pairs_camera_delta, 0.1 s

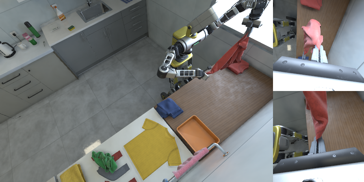R 641 -148 1231, 68 -3 73, 55 68 -49, 3. L 832 -421 987, 26 63 74, 51 56 -65, 3. Base. Camera 1345, -14 -50 -86

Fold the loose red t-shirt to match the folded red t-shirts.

R: position x=+0 y=+0 z=+0 rotation rx=+0.0 ry=+0.0 rz=-0.1 grip=+2 | L: position x=+0 y=+0 z=+0 grip=+1 | base forward=+0 left=+0 turn_left=+0.0
